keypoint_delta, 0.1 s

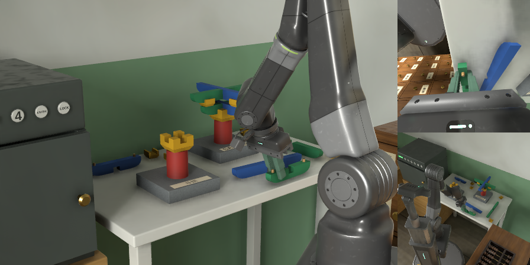R 193 503 1340, 29 93 24, -65 0 76, 17. Base. Camera 1310, 0 28 96, 100 1 0

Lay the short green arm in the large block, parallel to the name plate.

R492479497488501513510501488 B500500500
